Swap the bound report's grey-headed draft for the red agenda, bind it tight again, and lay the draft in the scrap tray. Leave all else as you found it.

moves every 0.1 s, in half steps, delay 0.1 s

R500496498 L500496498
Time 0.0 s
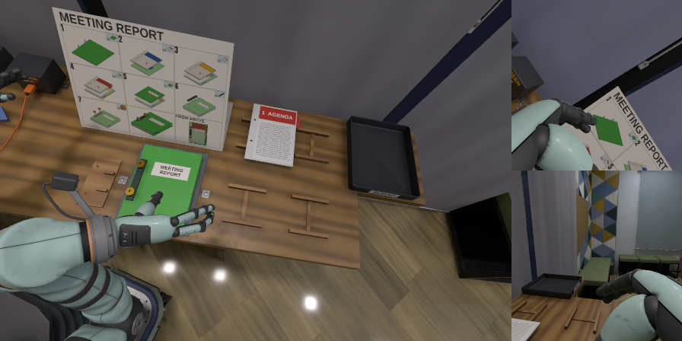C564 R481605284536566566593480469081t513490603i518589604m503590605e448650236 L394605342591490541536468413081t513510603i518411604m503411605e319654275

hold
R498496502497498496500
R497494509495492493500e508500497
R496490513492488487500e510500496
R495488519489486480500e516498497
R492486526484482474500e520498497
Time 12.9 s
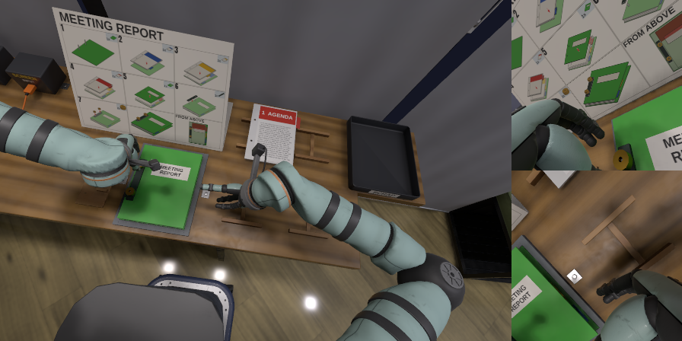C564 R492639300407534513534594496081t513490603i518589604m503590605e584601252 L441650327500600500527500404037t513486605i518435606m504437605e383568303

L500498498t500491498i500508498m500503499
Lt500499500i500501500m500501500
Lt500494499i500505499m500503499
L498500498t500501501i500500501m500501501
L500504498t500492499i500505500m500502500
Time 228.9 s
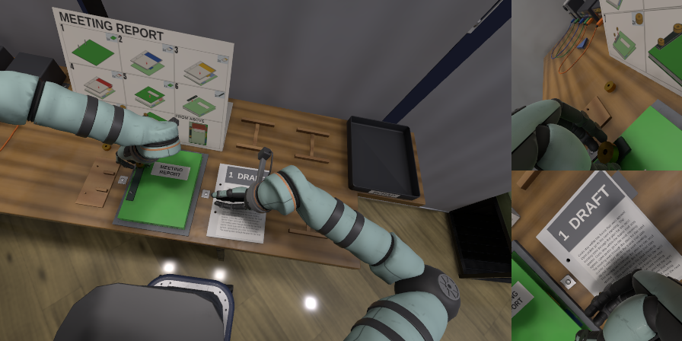C564 R495641299407534513533594495015t513526604i518553605m503553605e584605248 L441656326500600500600500499026t514479605i518441606m503441606e408569306

L498498498500400500500
L498498498500400500500
L496498499500400500500
L496498499500400500500
L497498496500400500500
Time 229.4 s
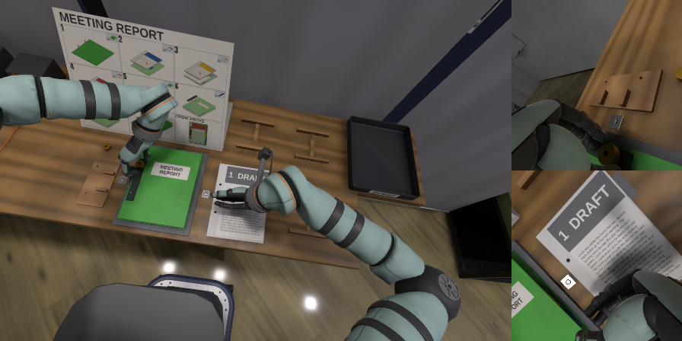C564 R495641299407534513533594495015t513526604i518553605m503553605e584605248 L441656326500600500557500582027t513480604i518441606m503441606e405580306

L497498496502398500500
L496498499502400500500
L498498498502400498500
L498498498502398498500e412552470
L498498498500398498500
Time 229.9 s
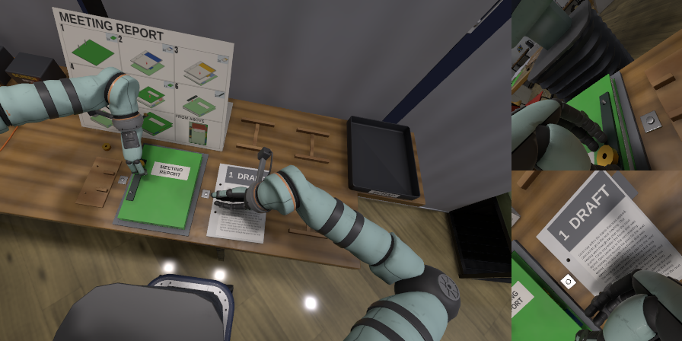C564 R495641299407534513533594495015t513526604i518553605m503553605e584605248 L441656326499600500463500593027t513480604i518441606m503441606e386591304

L497498496502400500500
L499498496502398500500
L500496498502398498500
L502496498502400498500
L502498498502398500500
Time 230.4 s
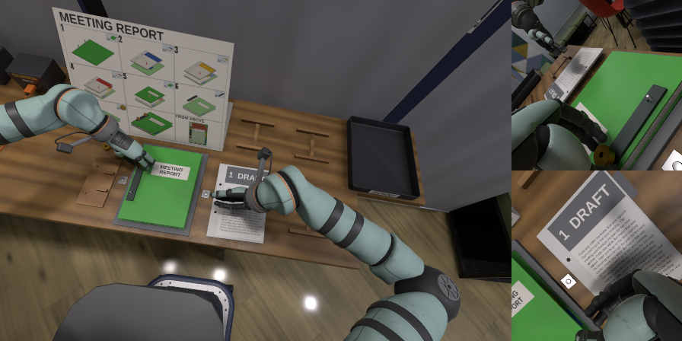C564 R494640299407534513533594495015t513526604i518553605m503553605e584605248 L440656326499600499402499521027t513480604i518441606m503441606e363602292

L502496498504406497500
L503494495503442495500
hold
L502498498500498500500
hold
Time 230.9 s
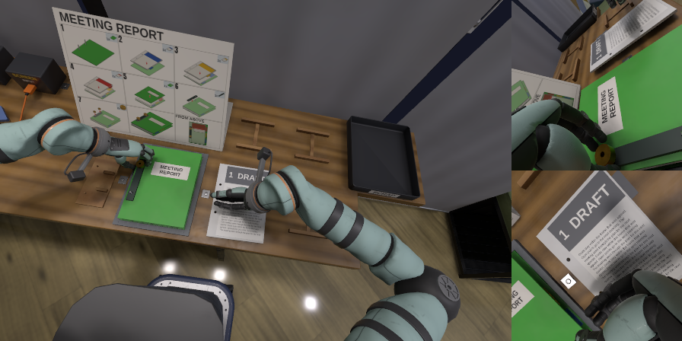C564 R494641299407534513534594495015t513526604i518553605m503553605e584605248 L441656326500600500406500467027t513480604i518441606m503441606e355603285

Lt500498500i500504499m500504499
L502498498500502500500t500495500i500506499m500506499
Li500505500
L500498498500504500500t500496500i500504500m500505500
L500498498t500496500i500504500m500504500
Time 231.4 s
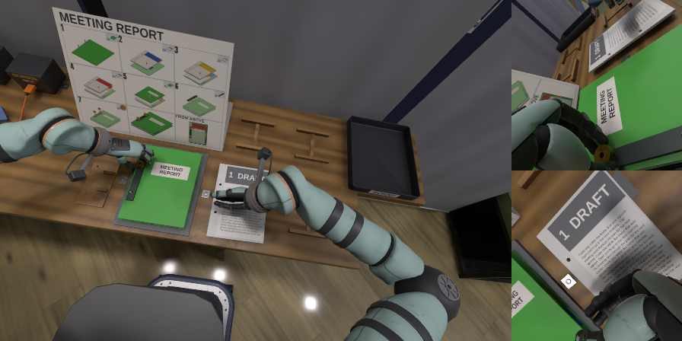C564 R494641299407534513534594495015t513526604i518553605m503553605e584605248 L441657326500600500405500468017t513476604i518446605m503446605e355603285

L500498498500504502500t500498500i500501500m501500500
L500498498500512502500t500491497i499505498m500502498
L500498498500546500500t501485495i499509497m500504498
L500498498498582500500t501483494i499511496m500505498
L500498500498600500500t501486495i500509497
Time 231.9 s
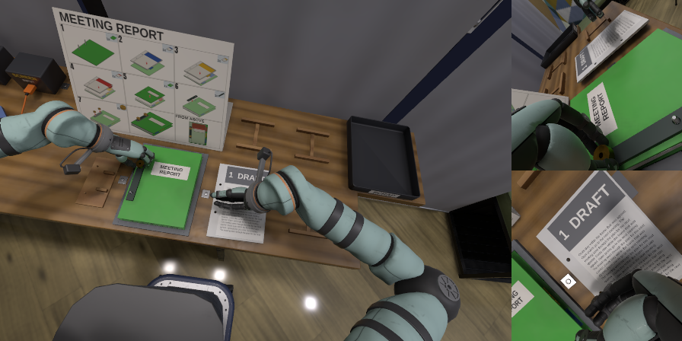C564 R494640299407534513534594495015t513526604i518553605m503553605e584605248 L441657326499600500400499493014t514474604i518448605m503447605e357603286

L502496500500602498500t501485494i500510496m501505498
L502496498500602498500
L502496498500604500500t500484495
L502496498500604502500i499509497
L501496496500602502500
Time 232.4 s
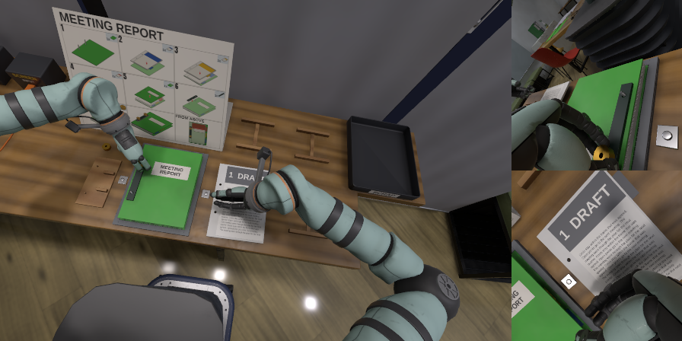C564 R494641299407534513534594495015t513526604i518553605m503553605e584605248 L441657326500600500447500585013t514474604i518449604m504448604e379595301

L501496496500602502500
L501496496500602502500
L503496495500602502500
L503496495500602502500
L503496493500604502500t498483494i499508497m500503499
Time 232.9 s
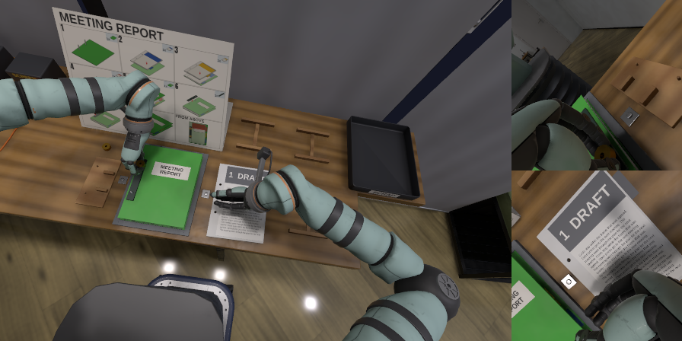C564 R494641299407534513534594495015t513526604i518553605m503553605e584605248 L441657327500600500531500595013t515475604i518449605m504449604e397586306

L501496494500604502500
L501496494500604502500
L501496494500602500500
L501496492500602500500
L499496492500604502500t496484494i500510496e504466497
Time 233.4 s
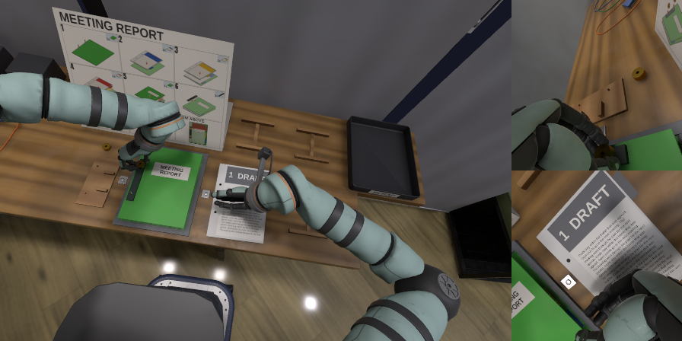C564 R495641299407534513533594495015t513526604i518553605m503553605e584605248 L441657327500600500596500528013t516474604i518448605m504448604e408575306

L499496492500604502500e493468497
L499496492500602500500
L497496492500602500500
L497496494500602500500
L497496494498602500500
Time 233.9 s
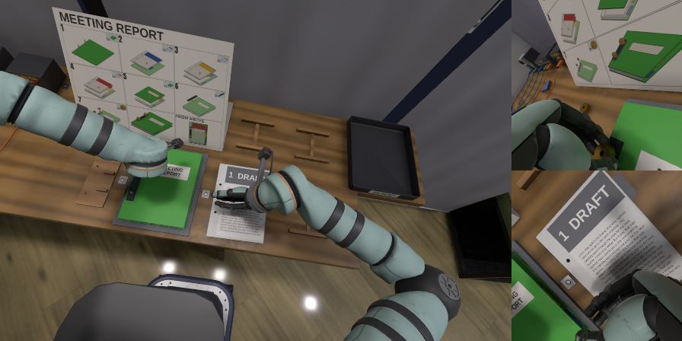C564 R495641299407534513533594495015t513526604i518553605m503553605e584605248 L441657327499600500576501435013t514473604i519448605m504447605e406564305

L497496492498596498500t497486495m500506498
L497496492500560498500
hold
hold
hold
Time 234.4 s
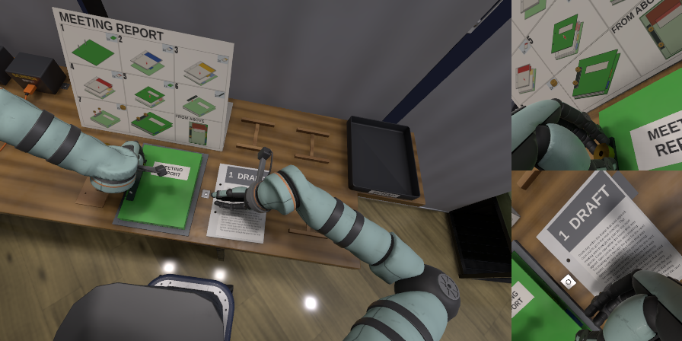C564 R495641299407534513533594495015t513526604i518553605m503553605e584605248 L441657326499600500531500405013t513473603i519447605m504446605e398559303

L495496495t499493498i499506499m500504499
L495496495500496500500t501500500i500501500m500501500
Lt500501500i500499500m500499500
L497496496500488498500t500501500i500499500m500498500
L497498496500452498500t499502500i500498500m500498500
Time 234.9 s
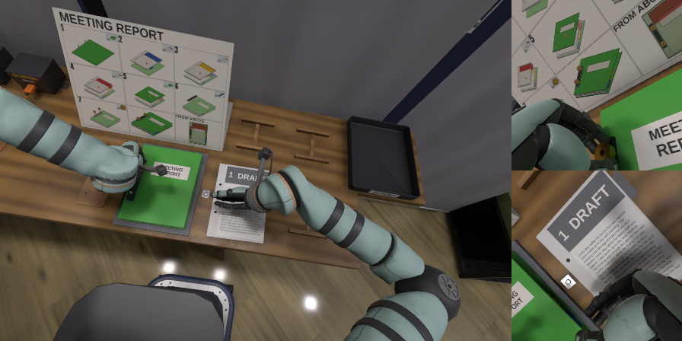C564 R495641299407534513533594495015t513526604i518553605m503553605e584605248 L441657326499600500533500406017t514474604i519445605m503445606e398559303

L498498498500416500500t499503500i500498500m500497500
L498498498502402500500
L500498498502400500500t500502500i500499499e532538507
L500498498500398502500t500502500i499499499
L498496498500398500500t500502500i499499500
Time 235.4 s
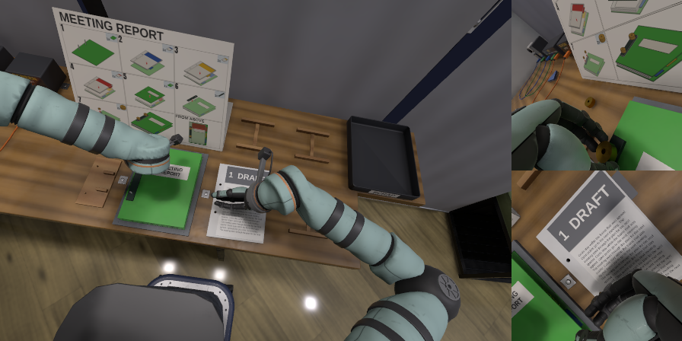C564 R495640299407534513533594495015t513526604i518553605m503553605e584605248 L441657326499600500595501470023t513477604i519443605m503441606e408567305

L498496498500400500500t500502501
L498498498500400500500i499499501
L498498498502400500500
L498498498502400500500t500501500
L498498498500400500500e472548503
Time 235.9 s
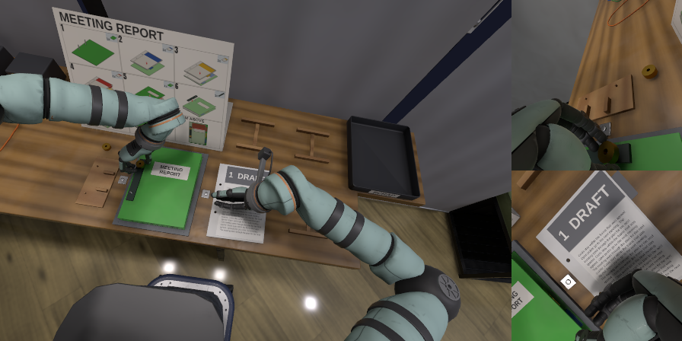C564 R495641299407534513533594495015t513526604i518553605m503553605e584605248 L441656326500600500583500555025t513479605i518441606m503441606e408576306

L496498499500400500500
L496498499500400500500
L498498498500400500500
L497498496502400500500
L497498496502400500500
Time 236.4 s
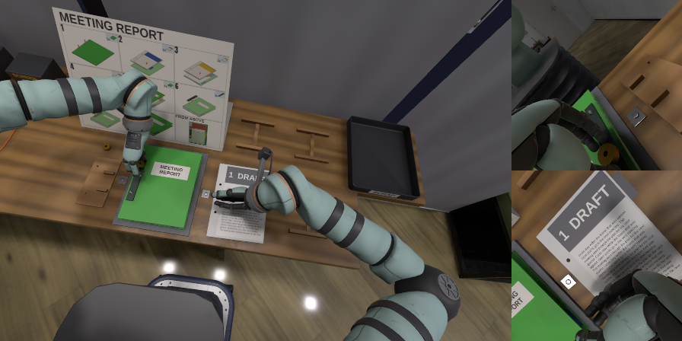C564 R495641299407534513533594495015t513526604i518553605m503553605e584605248 L441657326499600499501501600026t513480604i518441606m503441606e396587306

L498498498502400500500
L498498498502398500500
L498498498502398498500
L499498496502398498500e421538452
L499498496502398500500
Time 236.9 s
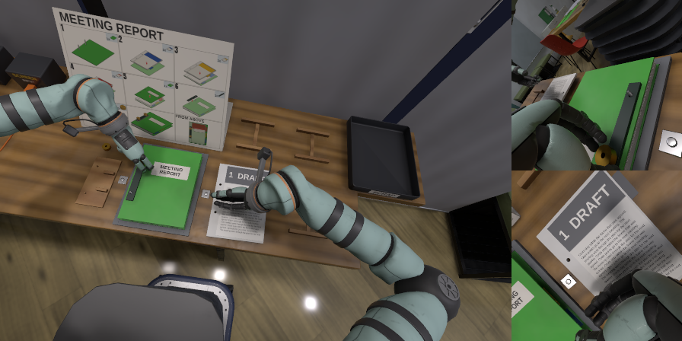C564 R494640299407534513533594495015t513526604i518553605m503553605e584605248 L441657326499600499412499548026t513480604i518441606m503441606e367600295

L500496498502400500500
L502498498502400500500
L504496497504406497500
L504494497503442495500
hold
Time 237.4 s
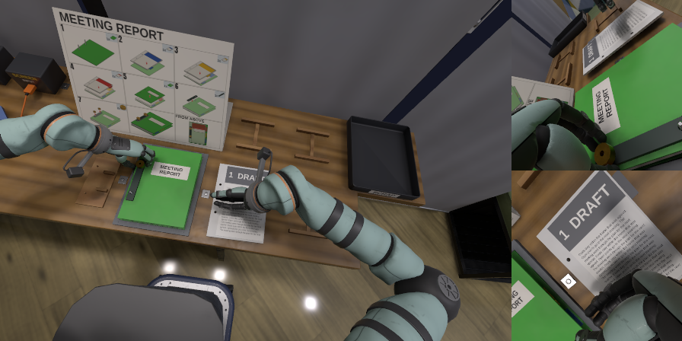C564 R494640299407534513534594495015t513526604i518553605m503553605e584605248 L441657326499600500405499470026t513480604i518441606m503441606e356602286

L501498496500498500500
hold
hold
L499498496500502500500t500497500i500504500m500504500
L499498496500504500500t500495500i500506500m500506500
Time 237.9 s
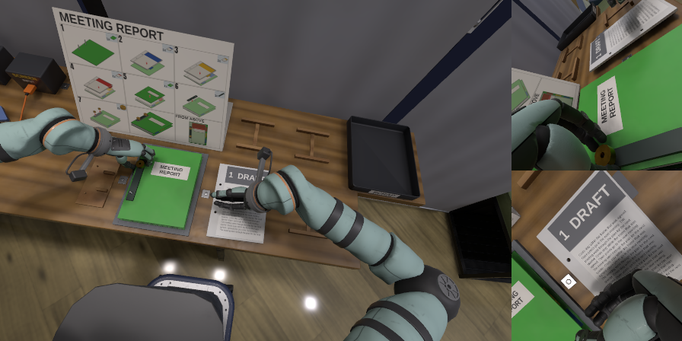C564 R494641299407534513534594495015t513526604i518553605m503553605e584605248 L441657326500600500406500467025t513480604i518442606m503442606e355602285

L500498498500504500500t500495500i500506500m500506500
L500498498500504500500t500495500i500506500m500505500
L500498498500504500500t500496500m500501499
L500498498500512500500t500497499i500504499m500503499
L498498498500546500500t501490497i500507497m500505498
